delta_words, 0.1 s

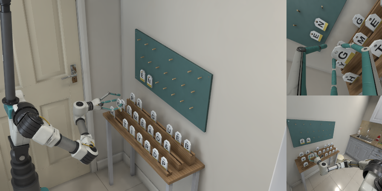R -154 1329 2102, 83 11 54, -10 99 -6, 60, tips 0 -36 200, 32 18 199, -32 18 199. Base. Camera 1536, 1 52 85, 100 -1 0

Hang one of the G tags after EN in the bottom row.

R right 25 up 55 near 4 tipaway 1 tipright 1 close 15t500499500i491498498m510498499 B500500500
